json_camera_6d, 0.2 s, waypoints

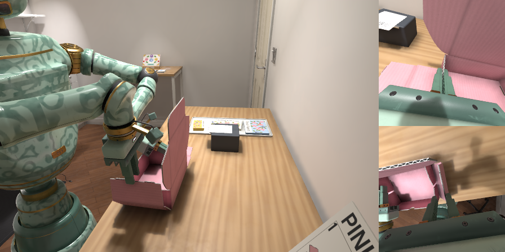R -140 120 569, 5 86 51, -18 51 -84, 21. L -54 103 825, 86 50 2, -21 39 -89, 2. Base. Camera 474, -3 -92 -40
{"right": {"position": [-0.140, 0.120, 0.569], "rotation": [0.982, 0.047, -0.181, -0.180, 0.509, -0.842], "gripper": 0.021}, "left": {"position": [-0.054, 0.103, 0.825], "rotation": [0.455, -0.769, -0.448, -0.214, 0.394, -0.894], "gripper": 0.002}, "base": [0.000, 0.000, 0.000]}

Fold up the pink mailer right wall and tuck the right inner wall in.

{"right": {"position": [-0.147, 0.146, 0.532], "rotation": [0.983, 0.052, -0.179, -0.164, 0.694, -0.701], "gripper": 0.030}, "left": {"position": [-0.053, 0.110, 0.829], "rotation": [0.443, -0.776, -0.449, -0.218, 0.393, -0.894], "gripper": 0.000}, "base": [0.000, 0.000, -0.001]}
